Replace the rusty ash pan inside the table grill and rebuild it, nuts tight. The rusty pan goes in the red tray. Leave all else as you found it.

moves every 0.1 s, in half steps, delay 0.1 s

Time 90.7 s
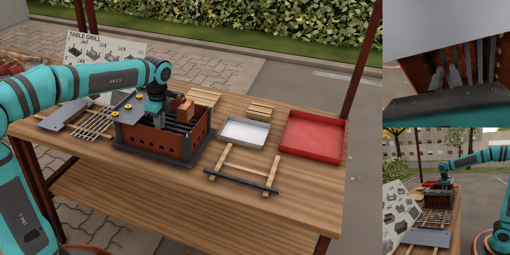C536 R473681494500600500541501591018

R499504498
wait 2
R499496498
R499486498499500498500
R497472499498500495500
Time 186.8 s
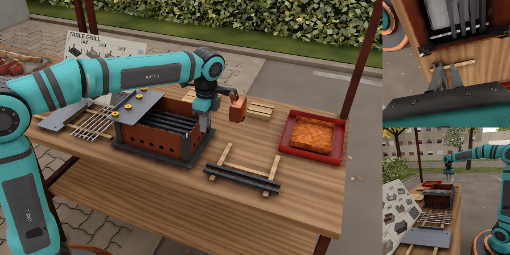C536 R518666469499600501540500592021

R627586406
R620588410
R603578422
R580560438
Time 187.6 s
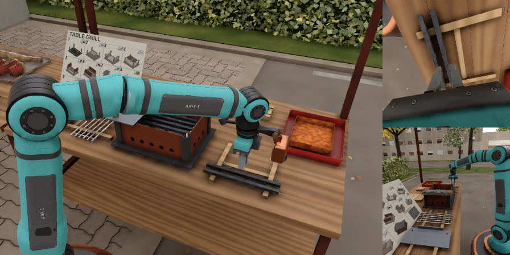C536 R544684451500600501541500591021

hold
hold
R498520501
R498540501
R498560501
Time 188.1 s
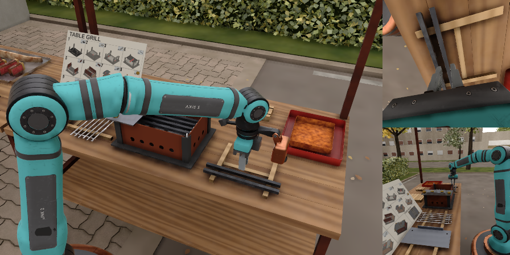C536 R544686451500600500541500591021

R498564501
R497546499
R497524499
hold
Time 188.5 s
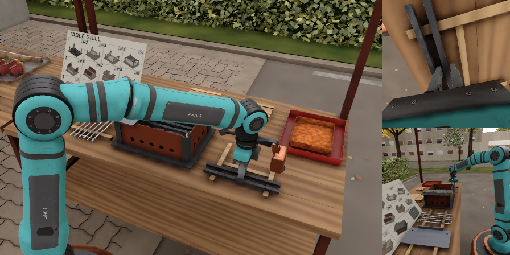C536 R544695451500600500541500591021

hold
hold
R498498501500500500480
hold
hold
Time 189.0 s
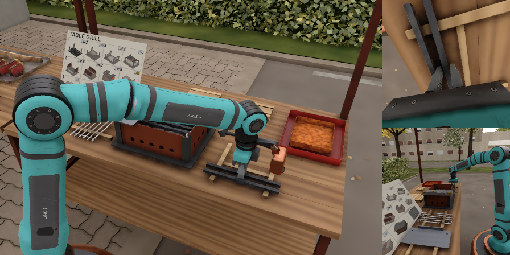C536 R544695451500600500541500591012

hold
R497486499
R497464499
R497442499
R497428499
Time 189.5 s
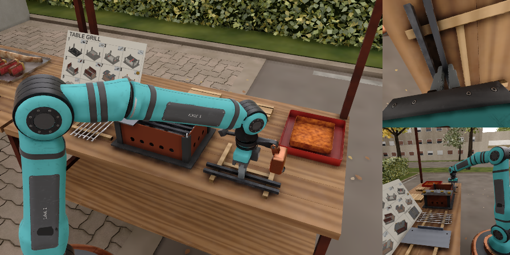C536 R544693451500600500541500591012

R497434499
R498456501
hold
hold
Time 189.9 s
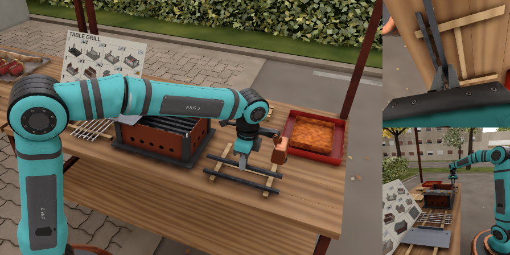C536 R544684451500600500541500591012

hold
hold
R497470499
R496442500
R486400508
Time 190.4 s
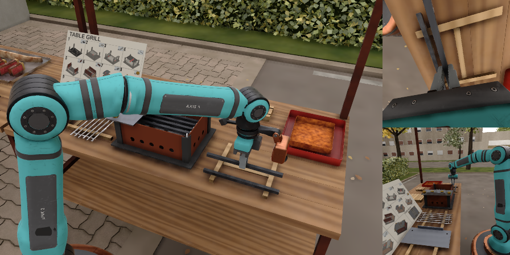C536 R544683451500600500541500591012

R471374519
R444372542499498498500
R416392562
R390430582
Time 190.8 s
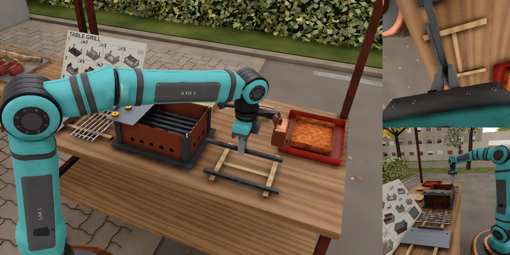C536 R539665454500600500540500591012

R373460593
R363482601
R361492602500500500500
R361504596497500493500
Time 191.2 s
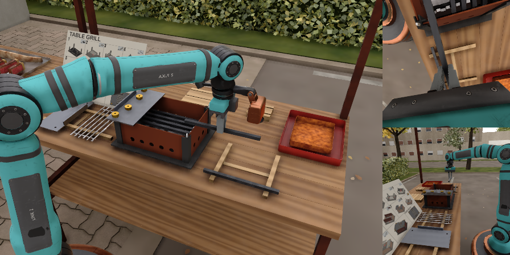C536 R520658469501600499540500592012

R365514585492500482500
R369524570487500471500
R374530562485500465500
R379534553488500468500
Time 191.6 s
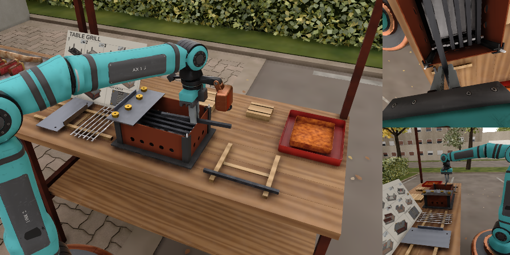C536 R499661482511599494540501592012

R384534549492500477500
R389534547
R397534543
R417538534504500509500
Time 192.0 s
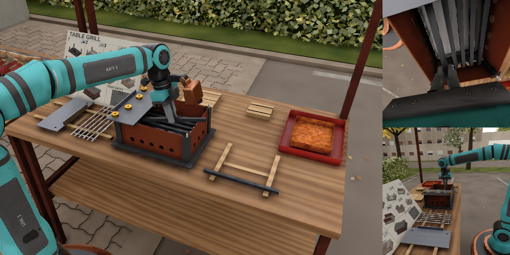C536 R481666490524597490540500591012

R439544525510500522500
R464554514516500537500
R483560505519500544500
R494558501515500535500
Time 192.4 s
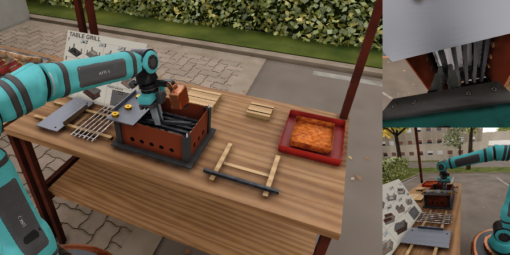C536 R472674494513599494540500592012

R499550498510500522500
R499532498
hold
R499502498
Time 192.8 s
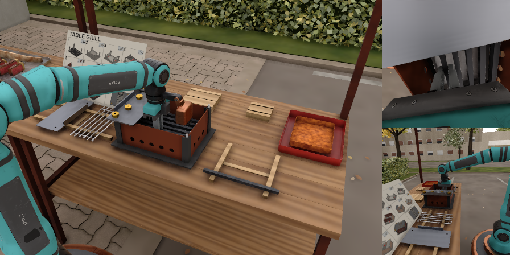C536 R471682495500600500540500592012

hold
hold
R499502498500500500510
R499502498500500500506
hold
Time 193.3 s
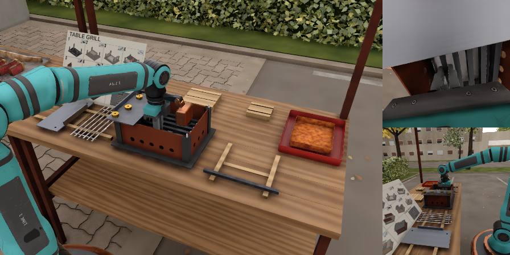C536 R471682495500600500540500592022

hold
R499486498
R499466498
R503434497
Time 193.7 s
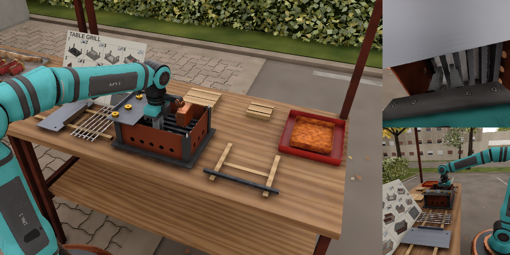C536 R471681495500600500540500592018

R508402492
R524388481
R547396464
R575422443500500500503
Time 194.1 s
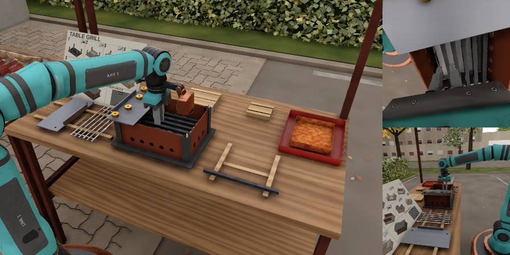C536 R474666492500600500540500592018

R600452425
R618476411
R627490405
R629504402
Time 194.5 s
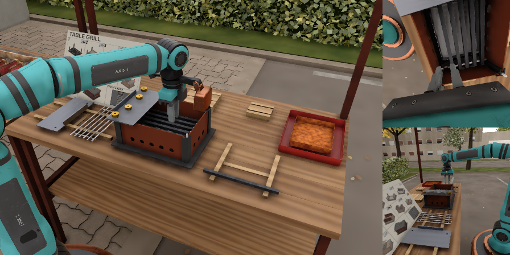C536 R491660480500600500540500592021

R628514402
R626530403
R623546407
R619560408
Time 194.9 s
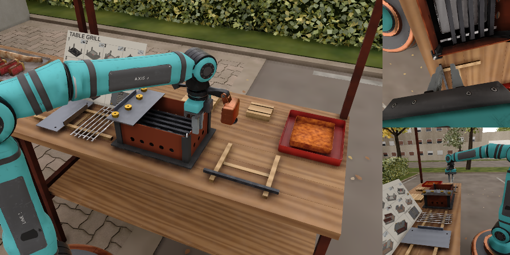C536 R511664465499600501540500592021

R616572412
R613578413
R612580416
R600574423
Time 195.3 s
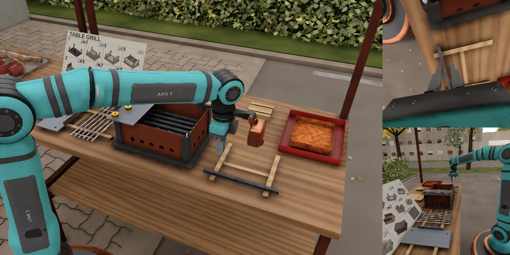C536 R530675452499600501540500592021

R580560439
R553542457
R529522476
hold
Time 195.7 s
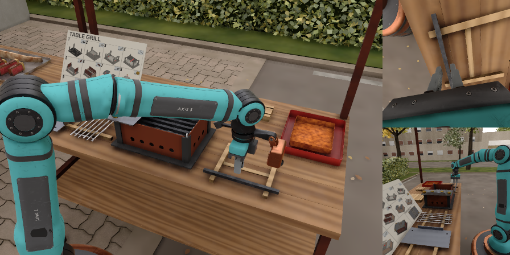C536 R541683444500600500540500592021

hold
hold
hold
R498520501
R498542501
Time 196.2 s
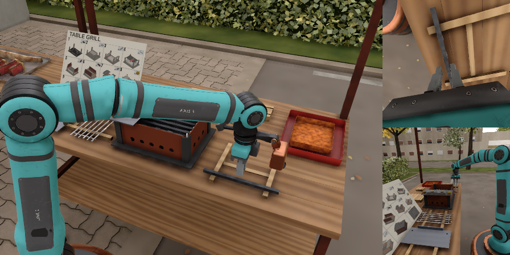C536 R541684443500600500540500592021

R498562501
R498564501500502500500
R496546502
hold
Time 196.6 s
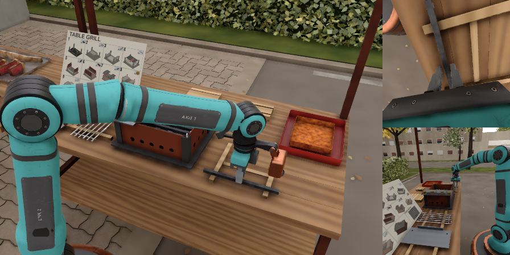C536 R541694443500600500541500591021

hold
hold
R497498499
R497498499499500498480
hold
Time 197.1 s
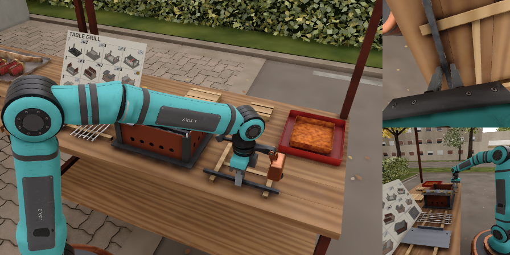C536 R541695444500600500541500591021

hold
R498496501500500500500
R498484501
R498464501
R497442499
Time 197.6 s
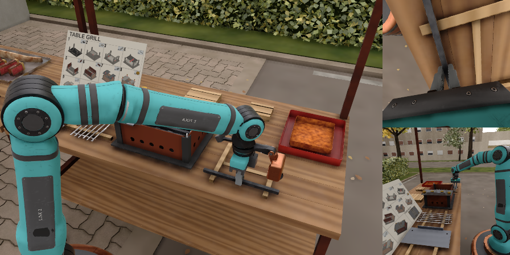C536 R541695444500600500541500591012

R497428499
R497434499
hold
hold
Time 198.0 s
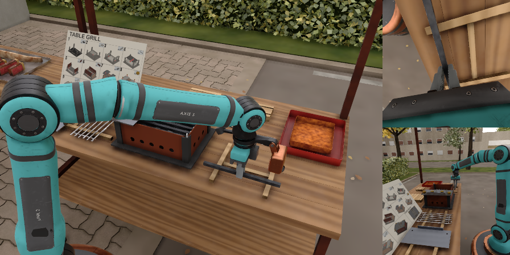C536 R541685443500600500541500591012

hold
R497494499
hold
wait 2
R498472501
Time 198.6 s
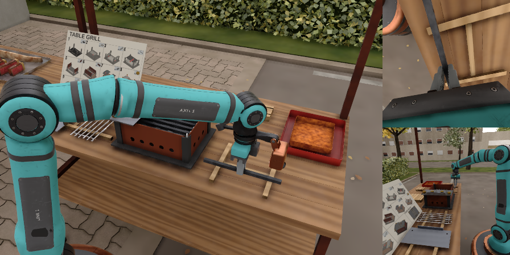C536 R541684443500600500541500591012

R496444502
R486400508
R471374519500498500500
R443372543
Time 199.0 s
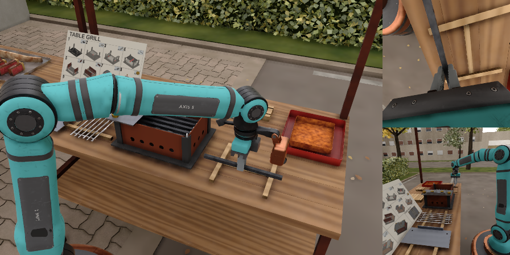C536 R540675444500600500541500591012

R415392564
R390430584
R374458597
R364482603
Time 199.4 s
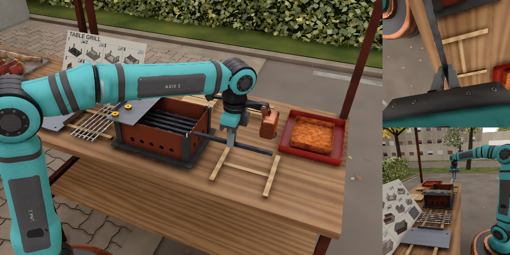C536 R528659454500600499540500592012

R362494604499500498500
R362504598496500491500
R366512587494500481500
R370522573489500470500
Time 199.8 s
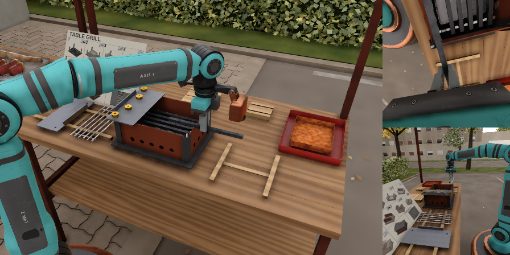C536 R507659470503600498540501591012

R374530562486500464500
R379536553486500469500
R382536550490498478500
R388536548
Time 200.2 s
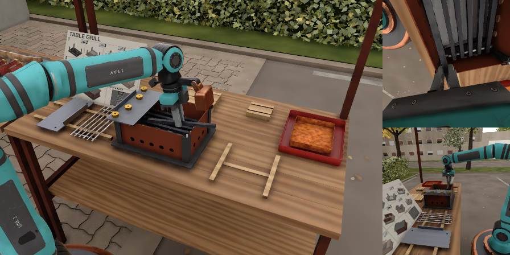C536 R488664480521597490541501591012

R395534545
R415538535506500508500
R439542525511500521500
R464554513516500537500
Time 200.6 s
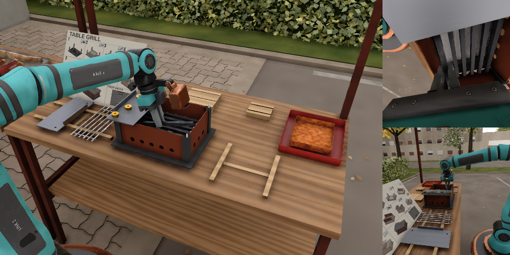C536 R472670487522597490540500592012

R483560505519500544500
R494560501515500535500
R499550498
R499530498
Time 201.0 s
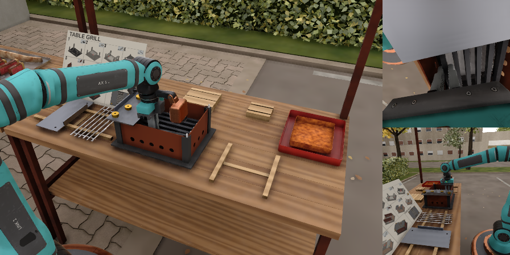C536 R469679488502600499540500592012

hold
hold
R499500498500500500500
hold
